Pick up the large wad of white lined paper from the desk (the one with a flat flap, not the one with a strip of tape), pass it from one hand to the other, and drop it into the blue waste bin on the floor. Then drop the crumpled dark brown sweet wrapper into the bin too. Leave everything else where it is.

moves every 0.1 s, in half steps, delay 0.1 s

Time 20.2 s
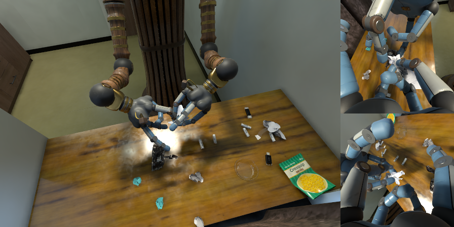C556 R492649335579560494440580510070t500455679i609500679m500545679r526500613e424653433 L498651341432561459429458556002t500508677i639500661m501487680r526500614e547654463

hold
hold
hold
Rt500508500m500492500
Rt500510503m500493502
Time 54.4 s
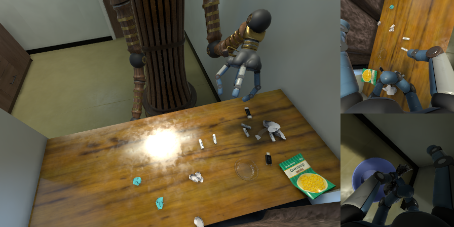C556 R434788337509568427401500487001t500488680i609500679m499510679r526500613e438666462 L558636362474574438408500539080t500550678i639500661m500450679r526500614e559659475

R510502472500508500500e507478440
Re501490476
hold
hold
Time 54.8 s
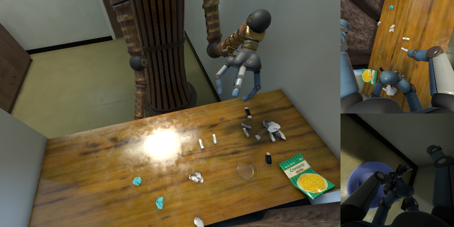C556 R435788334507568427400500491001t500488680i609500679m499509679r526500613e439663455 L558636362474574438408500539080t500550678i639500661m500450679r526500614e559659475

R500496500
hold
hold
hold
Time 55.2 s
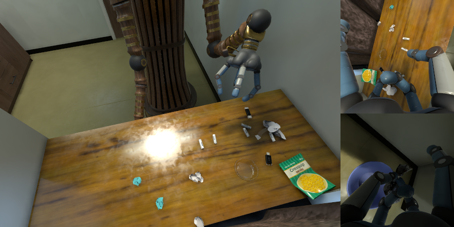C556 R435788333507568427400500491001t500488680i609500679m499509679r526500613e438663455 L558636362474574438408500539080t500550678i639500661m500450679r526500614e559659475

hold
hold
hold
Rt500494500m500507501
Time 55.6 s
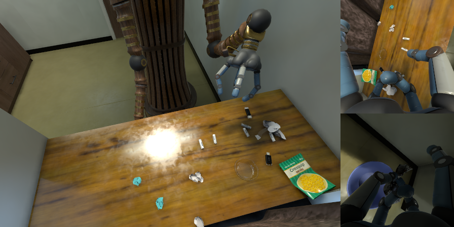C556 R435788333507568427400500491001t500488680i609500679m499510679r526500613e438663455 L558636362474574438408500539080t500550678i639500661m500450679r526500614e559659475

Rt500491500m501507501
Rt500491500m501507501
Rt500491499m501507501
Rt500491499m500507501
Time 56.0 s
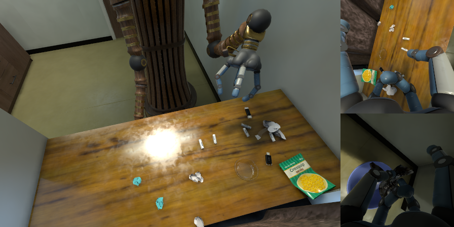C556 R435788333507568427400500491020t500478679i609500679m500517680r526500613e438663455 L558636362474574438408500539080t500550678i639500661m500450679r526500614e559659475

Rt500491498m500507500
Rt500490499m500507500
Rt500487500m500507500
Rt500486501m500507500
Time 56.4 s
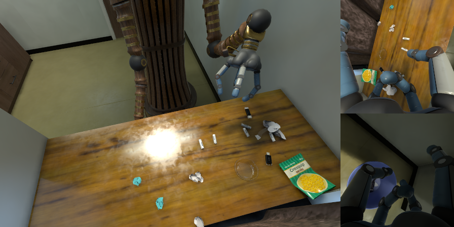C556 R435788333507568427400500491041t500465678i609500679m500526680r526500613e439663455 L558636362474574438408500539080t500550678i639500661m500450679r526500614e559659475

Rm500507500
Rm500507500
Rm500507499
Rm500507499
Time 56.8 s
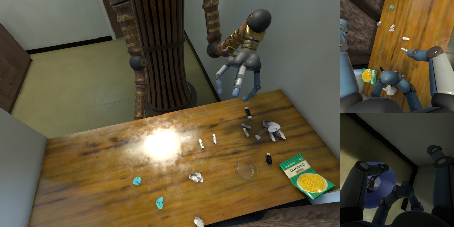C556 R435788333507568427400500491059t500455679i609500679m500534680r526500613e439663455 L558636362474574438408500539080t500550678i639500661m500450679r526500614e559659475

Rm500507499
R501494502m500508499
Rm500507500
R500494504
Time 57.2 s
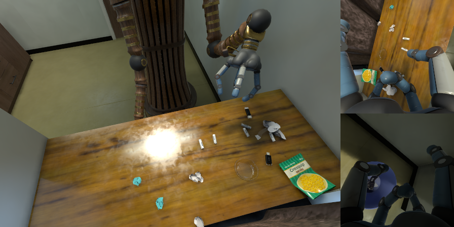C556 R436788333507568427400500491068t500455679i609500679m500542679r526500613e439663455 L558636362474574438408500539080t500550678i639500661m500450679r526500614e559659475

hold
hold
hold
hold
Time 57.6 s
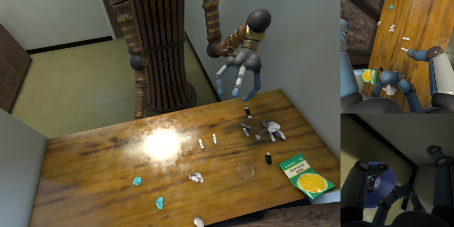C556 R435788334507568427400500491070t500455679i609500679m500544679r526500613e439664456 L558636362474574438408500539080t500550678i639500661m500450679r526500614e559659475

R500496520t500490500i479500504m500510500r493500515
R499494539t500485500i455500502m500516500r452500555
R496492547t500482500i464500500m500519500r413500562
R496492541t500482500i483500496m500519500r417500544
